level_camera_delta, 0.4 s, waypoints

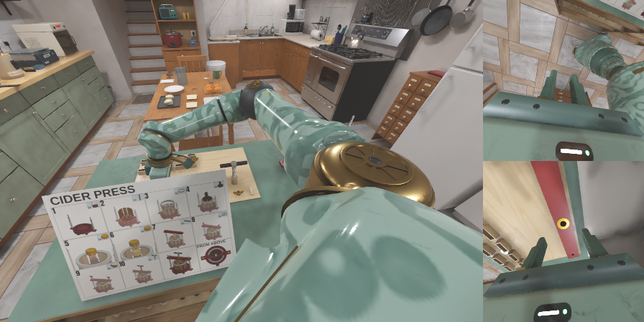R -264 475 383, -16 99 -5, 17 -3 -99, 68. L -418 238 -129, 0 100 -1, 96 0 28, 26. Base. Head -58 42. Camera 588, 0 67 74, 100 0 0

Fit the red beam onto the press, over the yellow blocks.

R491511498501498501500 L501500500
